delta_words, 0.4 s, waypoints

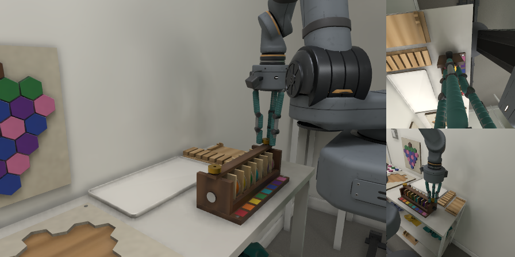R 204 199 720, 0 100 1, 100 0 -5, 26. Base. Camera 308, 0 23 97, 100 0 0

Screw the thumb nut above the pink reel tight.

R up 1 cw 54 close 5
